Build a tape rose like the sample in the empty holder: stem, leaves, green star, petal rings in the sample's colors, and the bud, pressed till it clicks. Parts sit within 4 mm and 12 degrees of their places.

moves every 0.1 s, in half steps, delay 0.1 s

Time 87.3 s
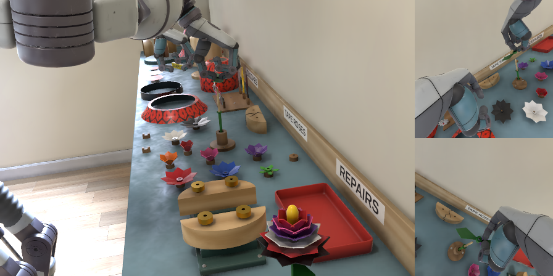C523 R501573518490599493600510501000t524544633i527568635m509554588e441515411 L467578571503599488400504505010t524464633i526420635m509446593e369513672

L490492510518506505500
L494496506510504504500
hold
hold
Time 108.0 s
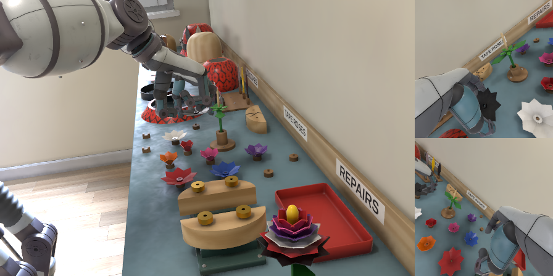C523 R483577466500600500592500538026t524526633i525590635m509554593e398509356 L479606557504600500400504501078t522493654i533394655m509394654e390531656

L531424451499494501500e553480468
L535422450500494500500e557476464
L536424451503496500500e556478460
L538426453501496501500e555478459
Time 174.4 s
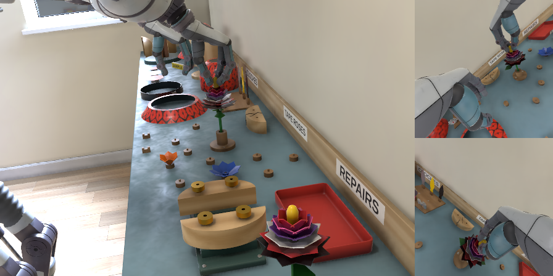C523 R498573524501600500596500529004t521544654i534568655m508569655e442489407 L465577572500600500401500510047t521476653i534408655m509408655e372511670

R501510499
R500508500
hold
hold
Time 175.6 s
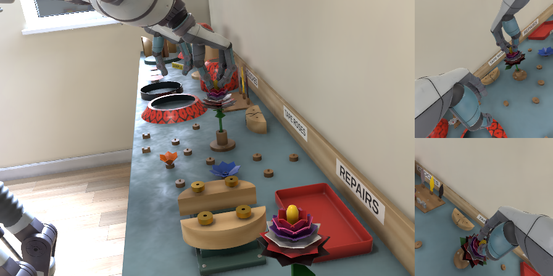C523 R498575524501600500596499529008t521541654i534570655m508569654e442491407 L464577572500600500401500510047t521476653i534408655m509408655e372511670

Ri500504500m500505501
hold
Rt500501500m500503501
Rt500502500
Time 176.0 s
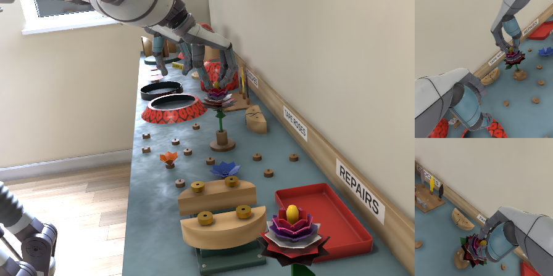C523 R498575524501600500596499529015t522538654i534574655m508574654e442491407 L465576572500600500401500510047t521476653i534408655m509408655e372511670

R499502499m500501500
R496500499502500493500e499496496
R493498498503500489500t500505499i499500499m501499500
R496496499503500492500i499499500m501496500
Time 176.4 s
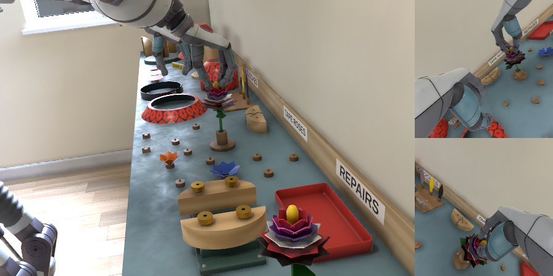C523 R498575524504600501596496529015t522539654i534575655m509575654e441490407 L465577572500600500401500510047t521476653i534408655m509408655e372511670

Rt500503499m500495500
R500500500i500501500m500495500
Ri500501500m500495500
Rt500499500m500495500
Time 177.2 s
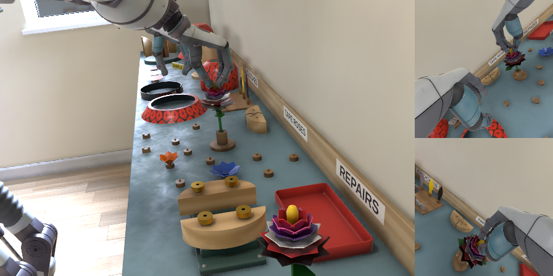C523 R498575524507600502595493529005t522544652i534573654m509567654e441491406 L465576572500600500401500510047t521476653i534408655m509408655e372511670

Ri500501500m500499500
Rt500501500
Rt500503499i500498499m500499499
hold
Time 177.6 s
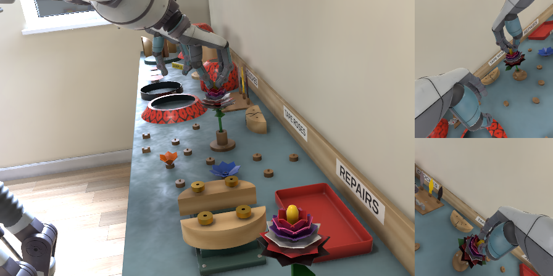C523 R498575524507600502595493529005t522545653i534574654m509566654e441491406 L465576572500600500401500510047t521476653i534408655m509408655e372511670

hold
hold
Rt500501500i500499500
Rt501500500i500501500
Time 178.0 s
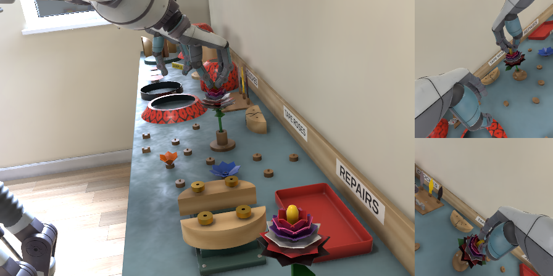C523 R498575524507600502595493529003t521545653i534573654m509565654e441491406 L465576572500600500401500510047t521476653i534408655m509408655e372511670

Rt500499500m500501500
Ri500501500m500502500
Rt500498500i500501500
Ri500502500m500502500
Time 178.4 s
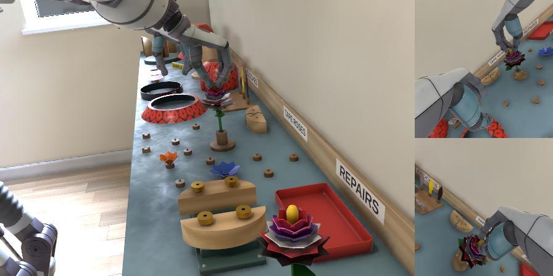C523 R498575524507600502595493529005t521544653i534574654m509566653e441491406 L465576572500600500401500510047t521476653i534408655m509408655e372511670

Rt500498500i500503500m500504500
Rt500498500i500502500m500508500
Ri500500501m500507501
Ri500499500
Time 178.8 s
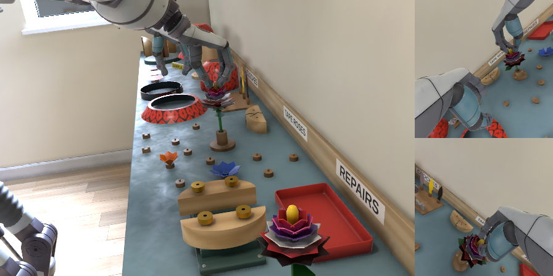C523 R498575524507600502595493529012t521542653i534577654m509572653e441491406 L465576572500600500401500510047t521476653i534408655m509408655e372511670

Rt500499501i500498500
hold
Rm500501500
hold
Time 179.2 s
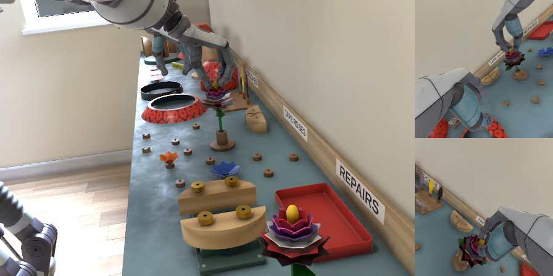C523 R498575524507600502595493529013t521541654i534575655m509575654e441491406 L465576572500600500401500510047t521476653i534408655m509408655e372511670

hold
hold
hold
R500500503
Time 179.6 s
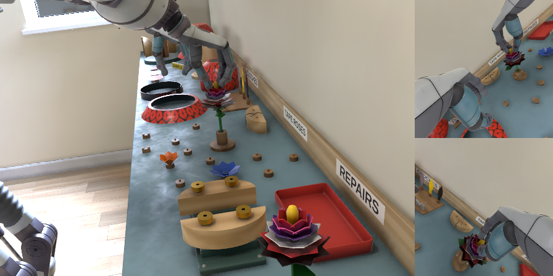C523 R498575524507600502595493529014t521541654i534575655m509575654e441491406 L465576572500600500401500510047t521476653i534408655m509408655e372511670

Rt500503500i500498500m500499500
R500500503t500506500i500495500m500495500
Rt500506499
Rt500506500i500495500m500495500
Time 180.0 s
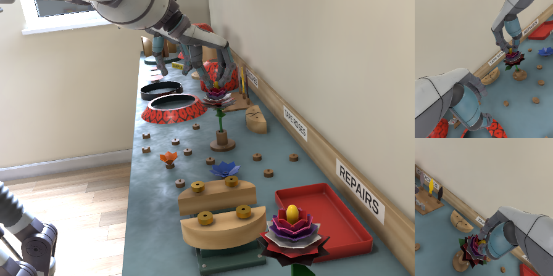C523 R498575524507600502595493529007t521545654i534572655m509573654e441491406 L465577572500600500401500510047t521476653i534408655m509408655e372511670

Rt500501500i499499500m499500500
Rt501504498i499499499m500499499
Rt501504498
Rt501505498i500497499m500497499
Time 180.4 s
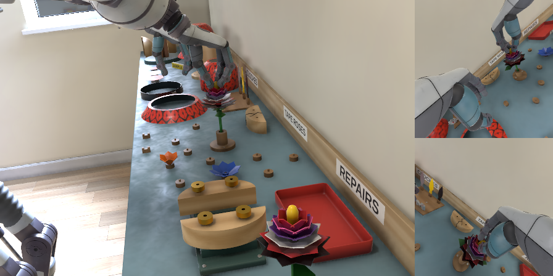C523 R497575524507600502595493529004t521546653i534571655m509571654e441491406 L465577572500600500401500510047t521476653i534408655m509408655e372511670

Rt500504499
hold
hold
hold
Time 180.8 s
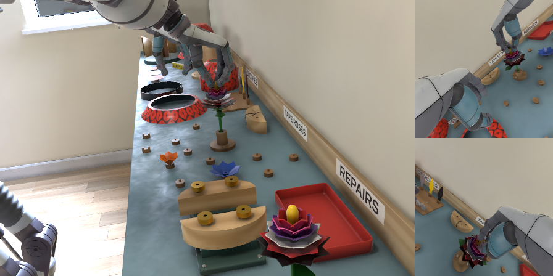C523 R498574524507600502595493529001t521548653i534570654m509569654e441491406 L465576572500600500401500510047t521476653i534408655m509408655e372511670

R503508497t501509498i498494499m500497499
R503514494t502518494i498490497m500493497
R501522496t503527489i497486494m499489494
R500532497t503523491i497487495m499490496
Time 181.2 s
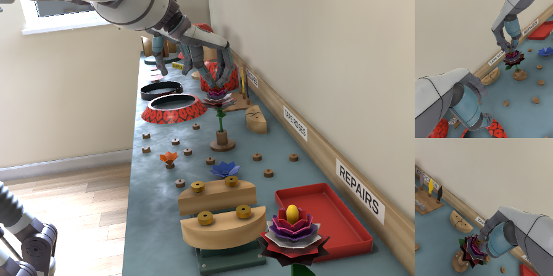C523 R498575524507600502595493529000t521550652i534570655m509568653e441491406 L464576572500600500401500510047t521476653i534408655m509408655e372511670

R500534497t502518493i497490496m499494497
Rt502512496i497491497m500500501
R503532497t502507498i498493498m501502502
Rt501502500i499496499m501504503
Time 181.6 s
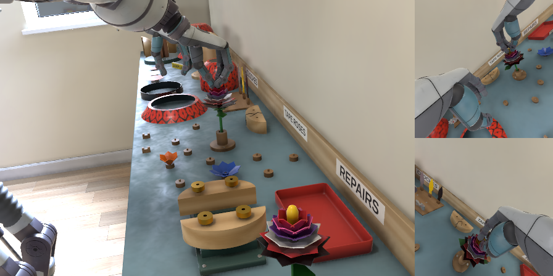C523 R498575524508600503595492529000t521551652i534570655m508563651e441492406 L464576572500600500401500510047t521476653i534408655m509408655e372511670

hold
hold
hold
hold
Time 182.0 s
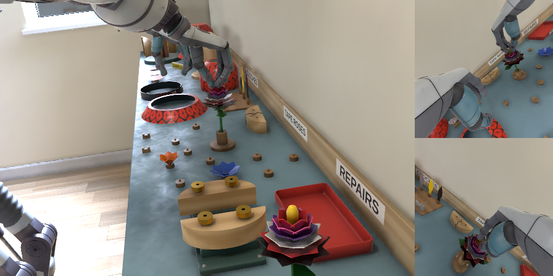C523 R498575524508600503595492529000t521551653i535571655m508563651e441492406 L464577572500600500401500510047t521476653i534408655m509408655e372511670

hold
hold
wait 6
R500522497m501505502
R500512497
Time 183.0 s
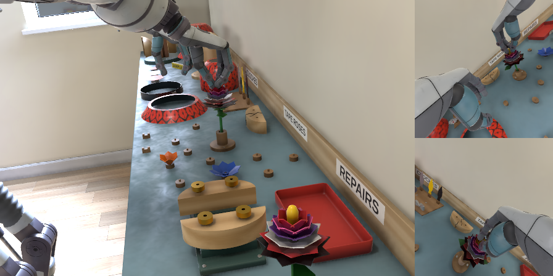C523 R498575524508600503595492529000t521550653i535571655m508563651e441492406 L464576572500600500401500510047t521476653i534408655m509408655e372511670

R503504497
R501500499i498494499m500503502
R499500499t500500499i498497498m500505502
R499500499t500494500i499501499m501509503
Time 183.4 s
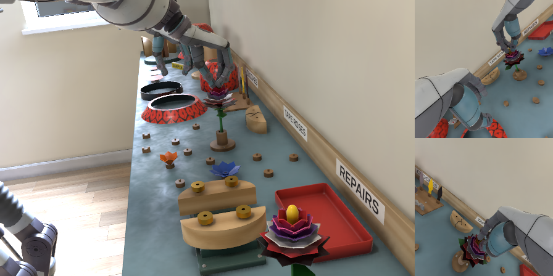C523 R498575524507600502595493529000t522551653i535571655m508564651e441491405 L465576572500600500401500510047t521476653i534408655m509408655e372511671

Rt500490501i499504499m501511503
Rt500490501m501510502
Ri499500499m501509502
Rm501508502
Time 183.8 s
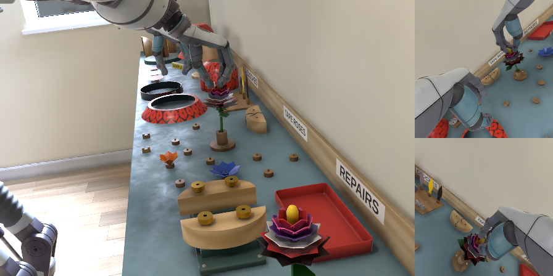C523 R498574524507600502595493529011t521542653i535578655m509571653e441491405 L465576572500600500401500510047t521476653i534408655m509408655e372511670

Ri498497499m501508503
hold
Rm501506502
Ri499496499
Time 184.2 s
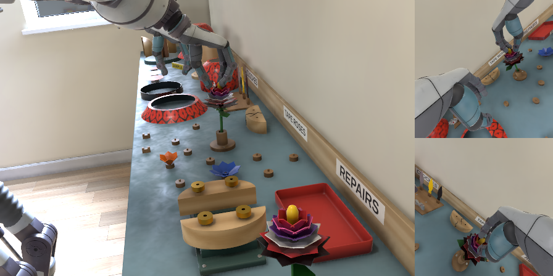C523 R498574524507600502595493529016t522540653i534578655m509576654e441491405 L465576572500600500401500510047t521476653i534408655m509408655e372511670

hold
Ri499495499
hold
Rm501505502
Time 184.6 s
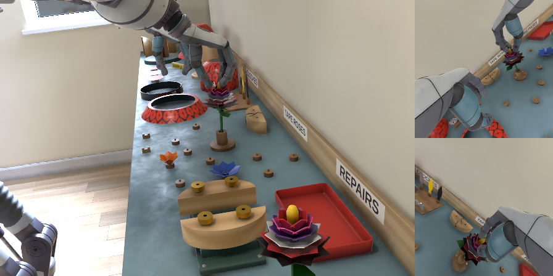C523 R498574523507600502595493529016t522540653i534577655m509576654e441491405 L465576572500600500401500510047t521476653i534408655m509408655e372511670

Ri498495498
hold
hold
Rm501505503
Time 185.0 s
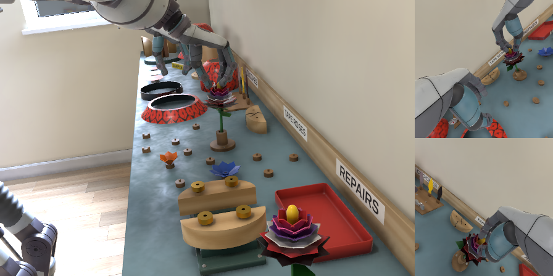C523 R498574523507600502595493529015t522540653i534576655m509576654e441491405 L465576572500600500401500510047t521476653i534408655m509408655e372511670

Ri499496499
hold
hold
Ri501502501m500498499
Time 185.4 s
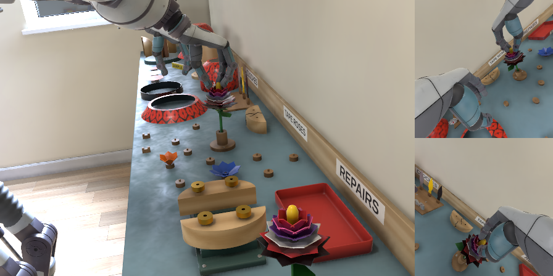C523 R498575524507600502595493529016t522540653i533573653m510580657e441491405 L465576572500600500401500510047t521476653i534408655m509408655e372511670

R500502500i501503501m499497498
Ri501503501m499496498
hold
Rm500497499
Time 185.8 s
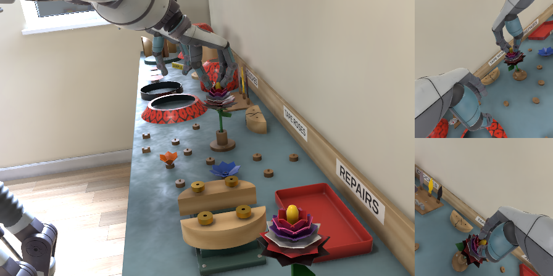C523 R498575524507600502595493529016t522540653i533575654m509578655e441491405 L465576572500600500401500510047t521476653i534408655m509408655e372511670

hold
R503498497t500501500
R506498494t499500500i500498500
R504498496i500495500m500499500
Ri500495500m500501500
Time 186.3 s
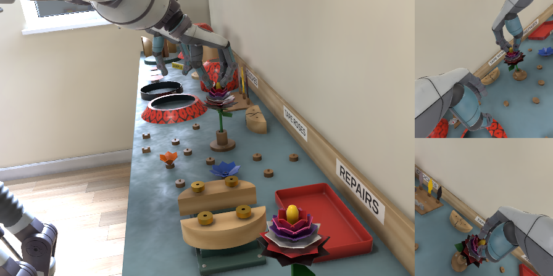C523 R499574523507600502595493529015t522540653i534575655m509576654e441491405 L465576572500600500401500510047t521476653i534408655m509408655e372511670

Ri500495500m500501500
Ri500494500
Rt501500500i500494500
Rt501503499i500499499m500499499
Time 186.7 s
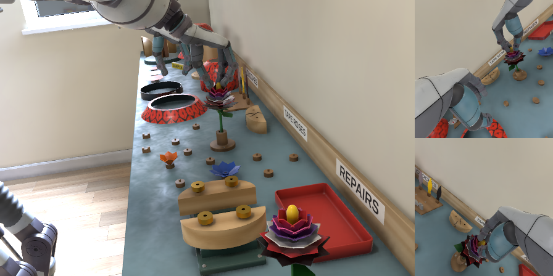C523 R499574523507600502595493529013t521539653i534569655m509576654e441491405 L465576572500600500401500510047t521476653i534408655m509408655e372511670

Rt501506499i499499499m500497499
hold
hold
Rt500502500
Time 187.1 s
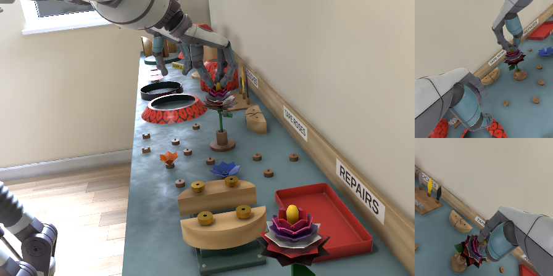C523 R499574523507600502595493529005t522544652i533566654m509574654e441491405 L465576572500600500401500510047t521476653i534408655m509408655e372511670

Rm500499500
Ri500499500
Rt500501500m500499500
Ri500499500m500498500
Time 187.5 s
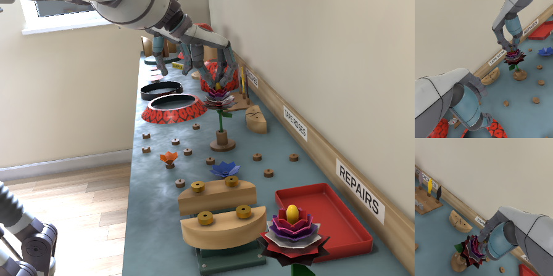C523 R499574523507600502595493529003t522546652i533566654m509573653e441491405 L465576572500600500401500510047t521476653i534408655m509408655e372511670

Rt500502500i500499500
hold
hold
hold
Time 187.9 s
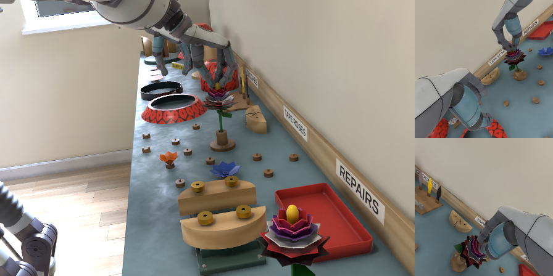C523 R499574523507600502595493529001t522546653i533564654m509572654e441491405 L465576572500600500401500510047t521476653i534408655m509408655e372511670

Rt500502499i500498500m500498500
hold
R500498500
R499494501t500503499m500498499
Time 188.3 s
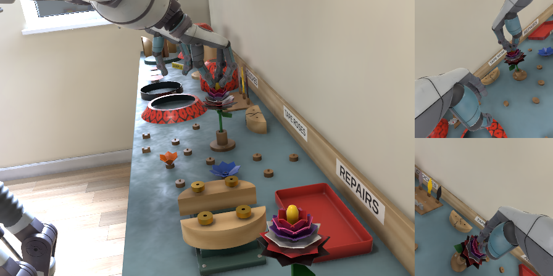C523 R499574523507600502595493529000t522547652i533563654m509572654e441491405 L465576572500600500401500510047t521476653i534408655m509408655e372511670

R497492503
R497492503t500502500
hold
Rm500499500
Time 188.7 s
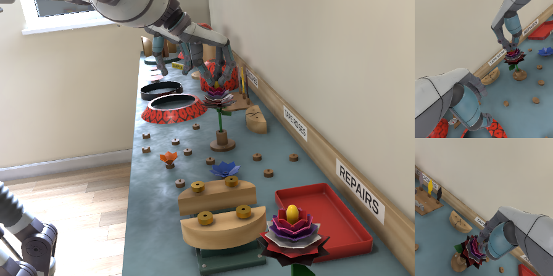C523 R498573523507600502595493529000t522547652i533563654m509571654e441490405 L465576572500600500401500510047t521476653i534408655m509408655e372511670

hold
hold
hold
R500502500500514500500
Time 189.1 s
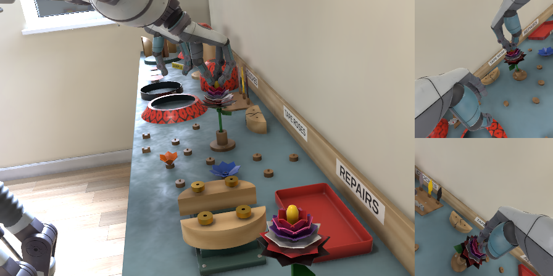C523 R498573523507600502595493529000t522547653i533563654m509572655e441490405 L465577572500600500401500510047t521476653i534408655m509408655e372511670

R500504500499530499500
R499504501499534499500
R499504504500534500500m500498499
R499504501500534500500t500502499
